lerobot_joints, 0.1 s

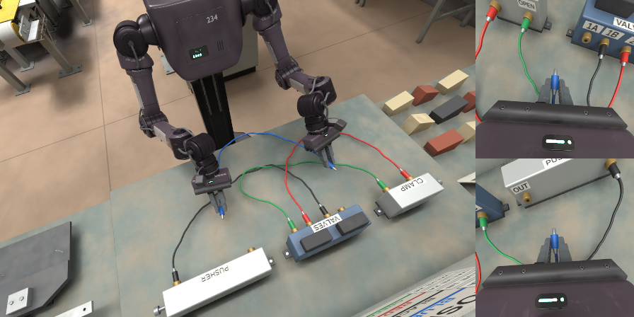R joints 16 12 -17 106 -19 -84 -127, 594 -156 84, 59 -6 -81, -23 -97 -10, 14. L joints 17 15 -3 104 -55 -82 -105, 592 233 81, 58 11 -81, 23 -97 3, 15. Torso joints 741. Base. Camera 893 -139 783, -53 12 -84, 37 92 -10
{"right_j1.pos": 15.9, "right_j2.pos": 11.8, "right_j3.pos": -16.5, "right_j4.pos": 106.2, "right_j5.pos": -19.1, "right_j6.pos": -84.1, "right_j7.pos": -126.9, "right_grip.pos": 13, "left_j1.pos": 17.3, "left_j2.pos": 14.9, "left_j3.pos": -3.1, "left_j4.pos": 104.2, "left_j5.pos": -55.5, "left_j6.pos": -82.0, "left_j7.pos": -105.4, "left_grip.pos": 13, "t1.pos": 740.9, "forward.pos": 0.0, "left.pos": 0.0, "turn_left.pos": 0.0}

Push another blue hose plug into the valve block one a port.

{"right_j1.pos": 19.3, "right_j2.pos": 6.6, "right_j3.pos": -12.7, "right_j4.pos": 98.3, "right_j5.pos": -24.6, "right_j6.pos": -78.1, "right_j7.pos": -132.9, "right_grip.pos": 0, "left_j1.pos": 23.0, "left_j2.pos": 17.0, "left_j3.pos": -8.5, "left_j4.pos": 96.4, "left_j5.pos": -54.6, "left_j6.pos": -73.8, "left_j7.pos": -108.3, "left_grip.pos": 0, "t1.pos": 740.9, "forward.pos": -0.1, "left.pos": 0.0, "turn_left.pos": 0.0}
